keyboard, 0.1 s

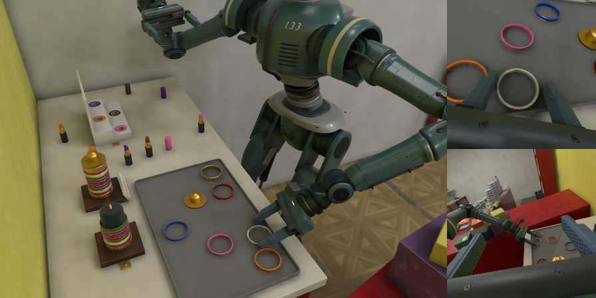R -124 321 982, 48 7 -88, -88 8 -47, 110. L 91 680 605, -79 60 -10, -12 -1 99, 67. Base. Camera 703, 0 59 81, 100 0 0

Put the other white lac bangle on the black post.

L> x11
